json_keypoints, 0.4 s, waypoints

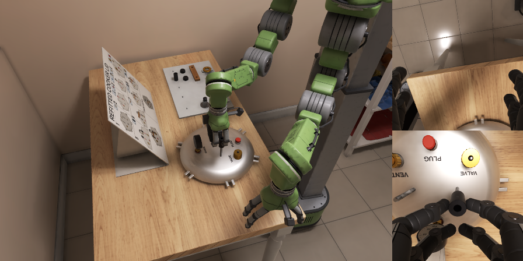R 447 212 912, 0 0 -100, -11 99 0, 18, tips 18 -17 147, 18 17 147, -18 8 145, -18 -10 145. L 356 552 938, 0 -1 -100, 100 -8 0, 126, tips 18 74 147, 18 -74 147, -18 -74 147, -18 74 147. Base. Camera 613 937 1730, -8 -69 -72, -99 15 -3
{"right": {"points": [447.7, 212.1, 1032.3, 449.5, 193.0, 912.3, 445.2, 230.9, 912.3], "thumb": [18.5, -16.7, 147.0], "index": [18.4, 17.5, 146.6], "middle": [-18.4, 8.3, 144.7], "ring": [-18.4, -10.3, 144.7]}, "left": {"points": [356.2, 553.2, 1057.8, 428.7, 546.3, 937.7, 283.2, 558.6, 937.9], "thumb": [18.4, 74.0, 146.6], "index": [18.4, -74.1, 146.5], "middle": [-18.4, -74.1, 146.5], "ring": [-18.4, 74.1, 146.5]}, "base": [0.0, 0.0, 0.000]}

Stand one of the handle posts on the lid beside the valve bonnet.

{"right": {"points": [448.4, 212.0, 1018.6, 449.5, 200.4, 898.6, 446.9, 223.4, 898.6], "thumb": [18.5, -12.2, 145.5], "index": [18.4, 11.3, 144.7], "middle": [-18.4, 8.5, 144.7], "ring": [-18.4, -10.6, 144.8]}, "left": {"points": [356.1, 553.1, 1057.9, 428.6, 546.2, 937.8, 283.0, 558.5, 938.0]}, "base": [0.0, -0.1, 0.000]}
